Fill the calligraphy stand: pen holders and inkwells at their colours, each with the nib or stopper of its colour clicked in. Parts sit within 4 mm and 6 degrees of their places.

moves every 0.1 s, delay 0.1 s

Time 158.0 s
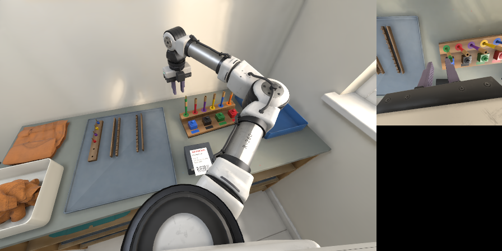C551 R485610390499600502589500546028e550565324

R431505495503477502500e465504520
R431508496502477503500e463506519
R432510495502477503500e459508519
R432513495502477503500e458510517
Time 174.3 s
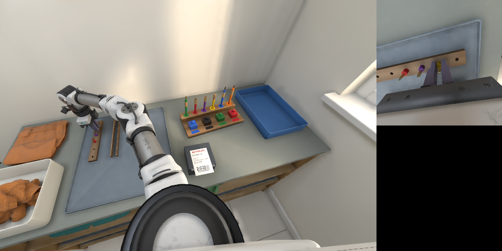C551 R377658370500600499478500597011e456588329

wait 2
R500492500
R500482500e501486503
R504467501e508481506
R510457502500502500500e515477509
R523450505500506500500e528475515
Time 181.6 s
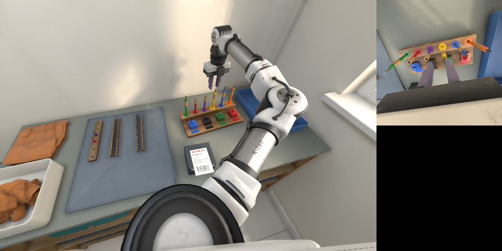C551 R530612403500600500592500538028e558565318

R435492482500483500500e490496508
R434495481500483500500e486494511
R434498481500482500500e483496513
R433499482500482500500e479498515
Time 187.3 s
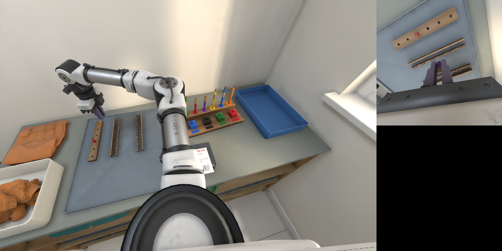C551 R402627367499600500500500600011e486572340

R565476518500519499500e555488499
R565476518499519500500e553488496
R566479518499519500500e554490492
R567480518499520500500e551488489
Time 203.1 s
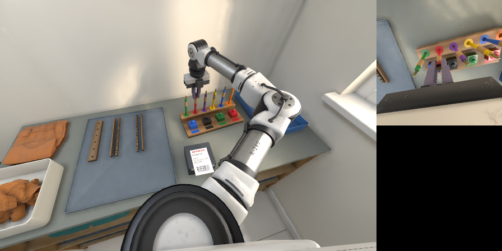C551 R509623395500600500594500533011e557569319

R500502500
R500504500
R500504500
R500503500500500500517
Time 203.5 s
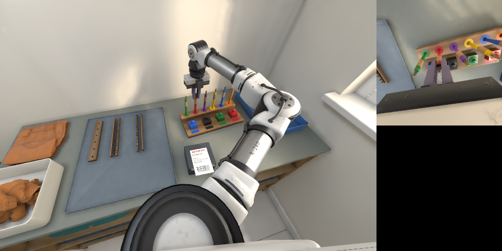C551 R509624395500600500594500533011e557570319

hold
hold
hold
hold
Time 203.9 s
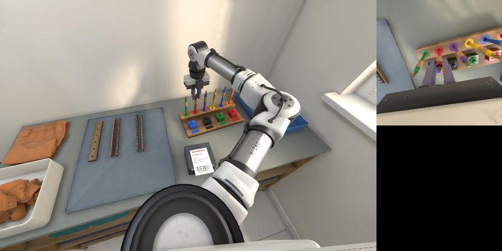C551 R509624395500600500594500533028e557570319

hold
R500498500
R500491500
R500481500
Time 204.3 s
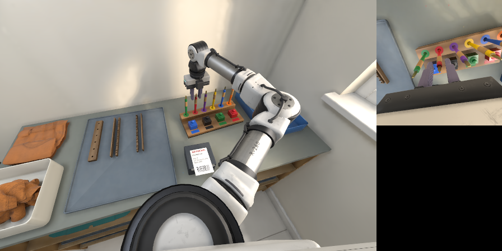C551 R510624395500600500594500533028e557570319

R500467499
R500458496500500500540e499478497
R499460482500500500540e506478491
R498470467500500500540e516484482
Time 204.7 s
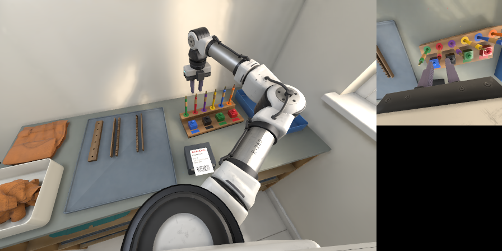C551 R510610394500600500594500533028e557565319

R497484458500500500540e522490476
R498494458500500500540
R499500466499500500540
R499501476499500500540
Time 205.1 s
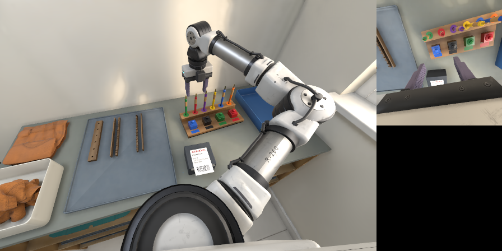C551 R509604377500600500594500534081e566560309

R499501486499500500529
R499501491
hold
hold
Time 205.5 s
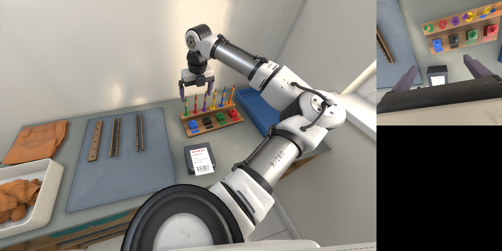C551 R508604373500600500594500534110e568560307

hold
hold
hold
hold
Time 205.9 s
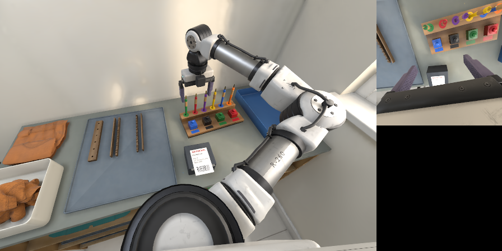C551 R508604373500600500594500534110e568560307

hold
hold
hold
hold
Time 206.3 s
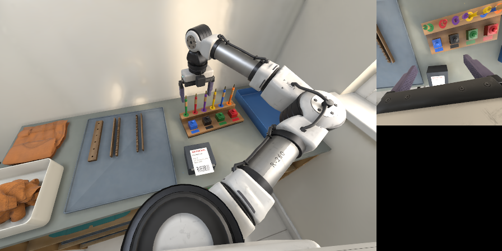C551 R508604373500600500594500534110e568560307

done
